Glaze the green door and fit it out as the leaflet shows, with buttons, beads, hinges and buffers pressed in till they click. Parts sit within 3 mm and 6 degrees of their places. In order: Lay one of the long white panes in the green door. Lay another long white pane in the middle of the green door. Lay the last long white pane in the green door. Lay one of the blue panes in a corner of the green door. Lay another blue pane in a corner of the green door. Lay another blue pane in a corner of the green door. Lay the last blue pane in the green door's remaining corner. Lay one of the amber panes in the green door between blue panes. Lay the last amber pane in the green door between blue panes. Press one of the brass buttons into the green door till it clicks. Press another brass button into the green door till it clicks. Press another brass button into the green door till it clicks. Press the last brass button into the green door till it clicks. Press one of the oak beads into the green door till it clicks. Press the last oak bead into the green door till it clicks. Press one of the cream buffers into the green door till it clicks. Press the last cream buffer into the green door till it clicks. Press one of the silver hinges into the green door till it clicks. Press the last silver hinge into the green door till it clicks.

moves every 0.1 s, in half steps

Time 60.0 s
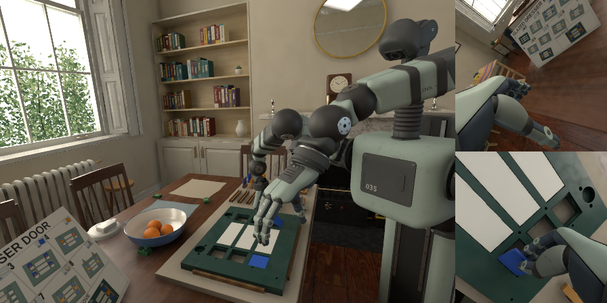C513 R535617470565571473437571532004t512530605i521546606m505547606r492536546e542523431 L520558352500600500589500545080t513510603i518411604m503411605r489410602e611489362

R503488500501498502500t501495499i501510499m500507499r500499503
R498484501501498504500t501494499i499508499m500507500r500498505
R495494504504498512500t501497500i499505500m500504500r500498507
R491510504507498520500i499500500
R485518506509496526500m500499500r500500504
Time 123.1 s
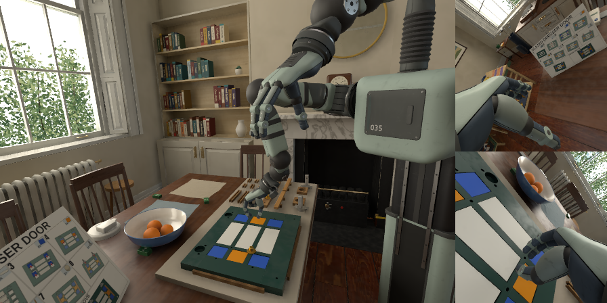C513 R518612465502600500408502539020t513523604i520555605m505556605r492534554e525499454 L520513352500600500589500545080t513510603i518411604m503411605r489410602e612444362

R527496609e487498595
R528500608
R532502605
R532502603e506498597
R536502598502500499500e514510608
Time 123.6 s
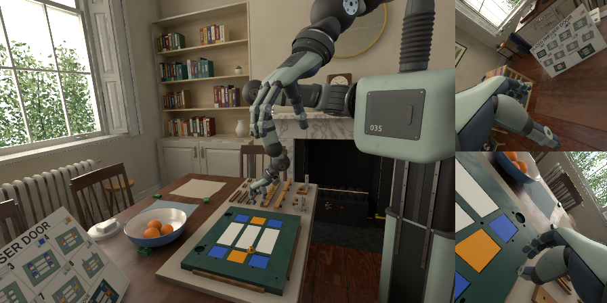C513 R525612491502600500408502539021t513523604i520556606m505556605r492534555e524498479 L520513352500600500589500545080t513510603i518411604m503411605r489410602e612444362

R536502595e522518612
R539504595e522536595
R540506597e523546577
R540508597500498503500
R539510595
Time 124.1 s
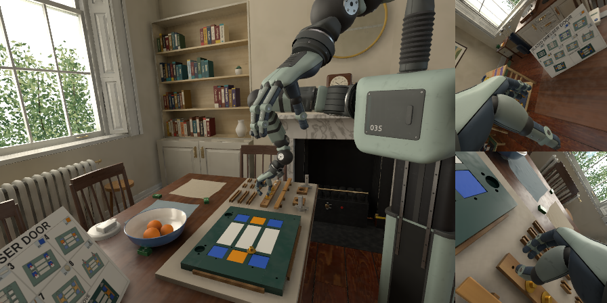C513 R536614519502600500408502539021t513523604i520556606m505556605r492534555e530508503 L520513352500600500589500545080t513510603i518411604m503411605r489410602e612444362

R532516578501500502500
R523520555
R514516529
hold
hold
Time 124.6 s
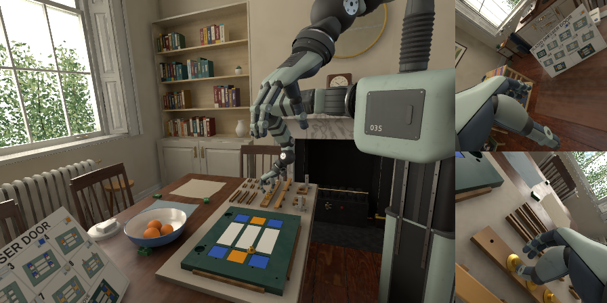C513 R541618532502600501408501539021t513523604i520556606m505556605r492534555e536514513 L520513352500600500589501545080t513510603i518411604m503411605r489410602e611444362

hold
hold
hold
hold
R503500498
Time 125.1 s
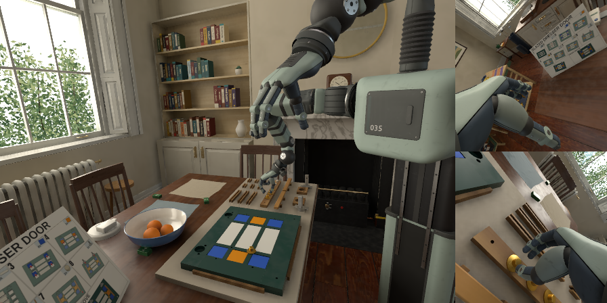C513 R541618532502600501408501539021t513523604i520556606m505556605r492534555e536514513 L520513352500600500589500545080t513510603i518411604m503411605r489410602e612444362

hold
hold
R503506498
R504516499
R504518499
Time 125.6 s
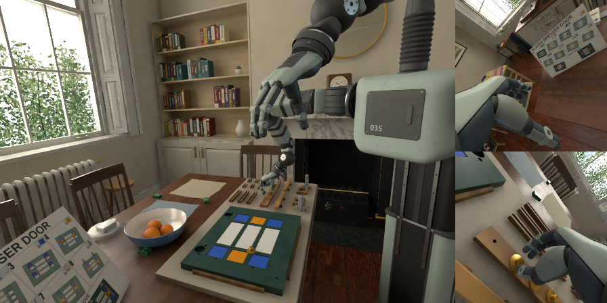C513 R541620532502600501408501539021t513523604i520556606m505556605r492534555e537515514 L520513352500600500589500545080t513510603i518411604m503411605r489410602e612444362

R503516500498500501500i500497500m500498500
R503510500t500504501i500493500m500495500
R503506498m500495500
Rt500504500i500493499m500495499
Rt500506500i500493500m500494500
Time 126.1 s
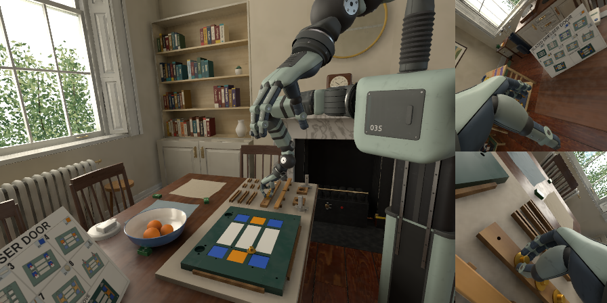C513 R541623532501600500408501539011t513526605i520549606m505551605r492534555e538517515 L520513352500600500589500545080t513510603i518411604m503411605r489410602e612444362

R503498500t500506500i500494500
Rt500503500i500499500m500501500
Rt500505498i499497498m500498498
Rt501511496i498495497m500495497r500500498
Rt501510496
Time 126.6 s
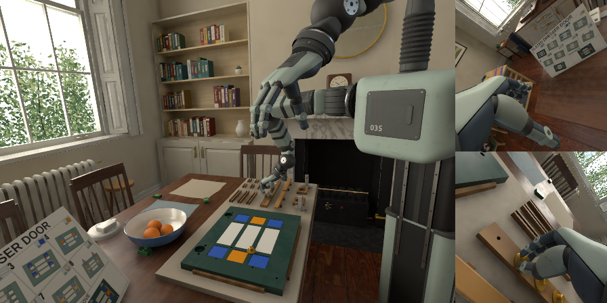C513 R541623532501600500408501539007t513529605i520547606m505550605r492534555e538517515 L520513352500600500589500545080t513510603i518411604m503411605r489410602e612444362

Rt501510497i499494498m500494498r500500497
R503496498
R501478494r500500498
R497458485r500500498
R482456454
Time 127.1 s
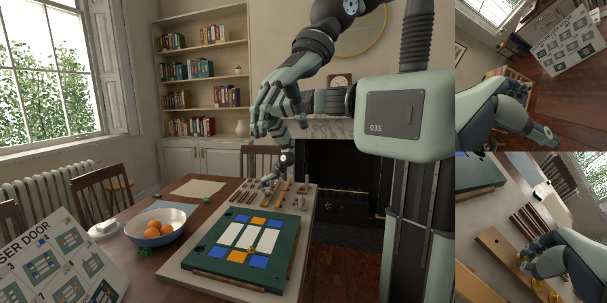C513 R541619531502600500408502539006t513529604i521545605m505549605r492534551e536514513 L520513352500600499589501545080t513510603i518411604m503411605r489410602e612444362

R467466423r500500498
R461478405
R458486400r500501498
R458488397r500501498
R458488400e479452419
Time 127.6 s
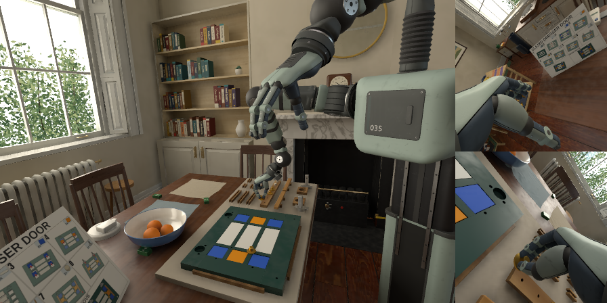C513 R530613507501600500408501539006t513529605i521545605m505549605r492535549e527502495 L520513352500600500589500545080t513510603i518411604m503411605r489410602e612444362

R459490402t502511496m499494497r500501499e478466400
R459490402e483478408
R459490402t501510497r500501499e492492427
R456492401e495498427
R457496403
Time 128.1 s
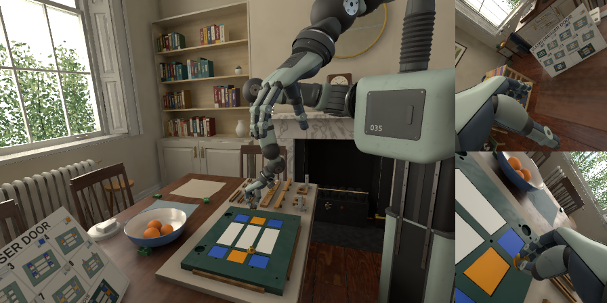C513 R517611481501600500408501539005t513529604i521545605m504549605r492536547e523497474 L520513352500600500589500545080t513510603i518411604m503411605r489410602e612444362

R459498402
R458500400
R459500402
R458502400
R458502400501500502500
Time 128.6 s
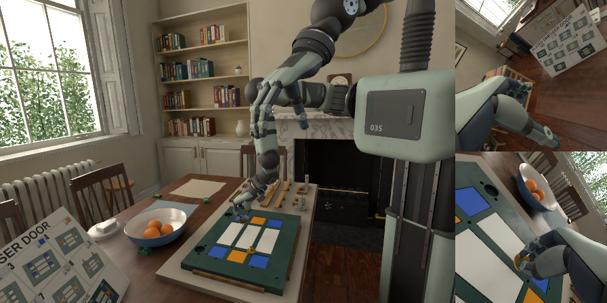C513 R506612457501600501408501539005t513529604i521545605m504549605r492536547e525498455 L520513352500600500589500545080t513510603i518411604m503411605r489410602e612444362

R460506403
R463510408
R471516429
R481518452
R492512479
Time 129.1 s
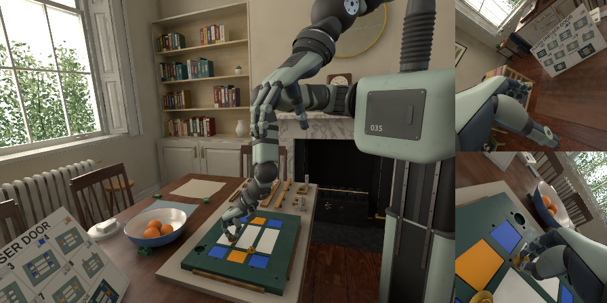C513 R496615435501600501408500540005t513529604i521545605m504549605r492536547e528504442 L520513352500600500589500545080t513510603i518411604m503411605r489410602e612444362

hold
hold
hold
hold
hold
R501498502
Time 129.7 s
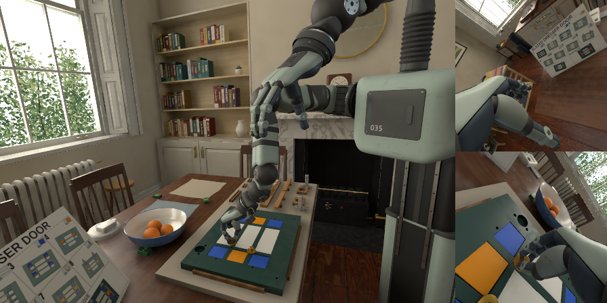C513 R495616433501600501408500539005t513529604i521545605m504549605r492536547e528505442 L520513352500600500589500545080t513510603i518411604m503411605r489410602e612444362

R500498503
hold
hold
hold
R503504498497500500500
R504510495494500499500
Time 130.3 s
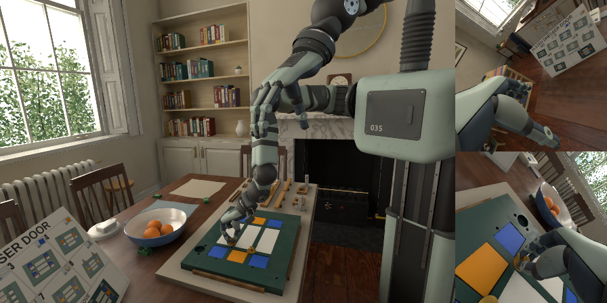C513 R495617433501600500408501539005t513529604i521545605m504549605r492536547e528505442 L520513352500600500589500545080t513510603i518411604m503411605r489410602e612444362

R503512498
R501508502
R501506504t500511496
R501504504
R501506502
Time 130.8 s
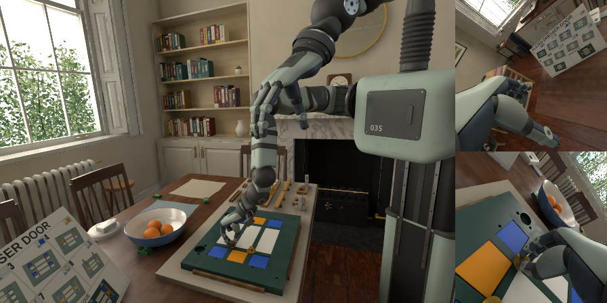C513 R495619433501600499408502539005t513530604i521545605m504549605r492536547e527507443 L520513352500600500589500545080t513510603i518411604m503411605r489410602e612444362

R503506500
hold
Rm501494497
Rt500509497
Rm500494498
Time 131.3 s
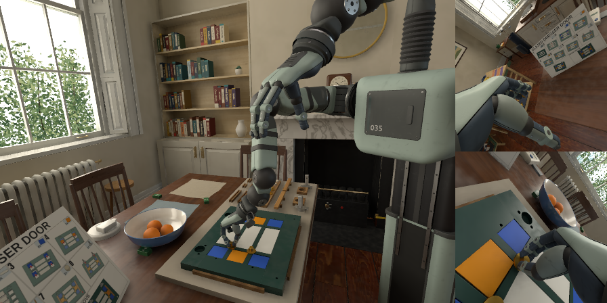C513 R495620433501600499408502539005t513529604i521545605m506549605r492536547e527508442 L520513352500600500589500545080t513510603i518411604m503411605r489410602e612444362

Rt500510497
R503504500
R502510499
R503514500
R503518500t501513496
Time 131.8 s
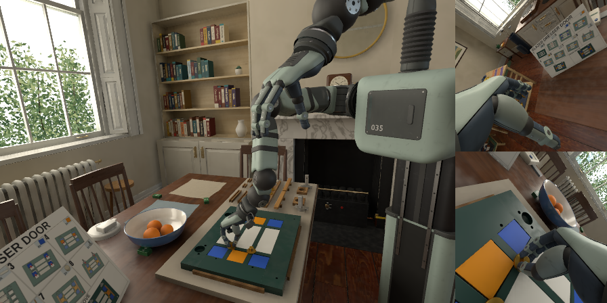C513 R495621433500600499408501539005t512528605i520544605m505548604r492536547e528509442 L521513352499600500589501545080t513510603i518411604m503411605r489410602e612444362

R504524499t501514496
R506528501t502515495i498494498m500494498
R506528501
hold
R506528501
hold
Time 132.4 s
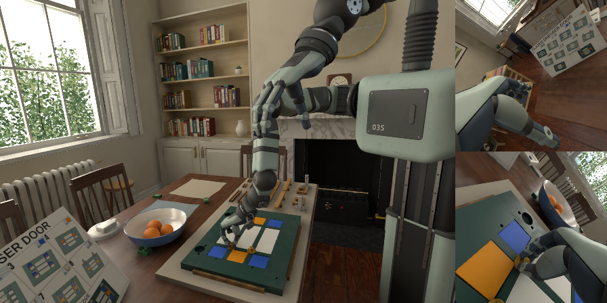C513 R494621433500600499408500539005t512527605i520543605m505547604r492536547e528510442 L521513352499600500589501545080t513510603i518411604m503411605r489410602e611444362

R506524501
R507510503
R507494503
R506492501
Rm500493497
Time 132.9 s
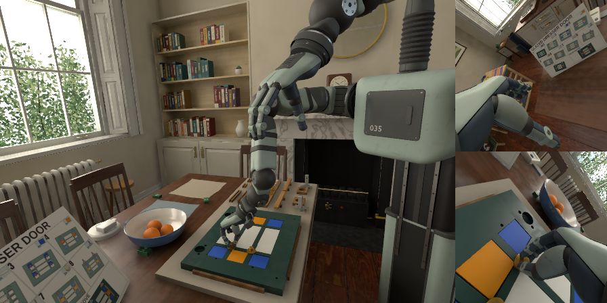C513 R495621433502600499408502539005t512528604i520544605m505548605r492536547e528508442 L519513352500600500589500545080t513510603i518411604m503411605r489410602e611444362

R506492501t501515495
Rt501513496m500494497
Rt501510497i499495498m500494497
R503496500t500503499i499498499m500498499
R503498500t500499500i499500500m499500500
Rm500501500
R504494502i500499500m500499500
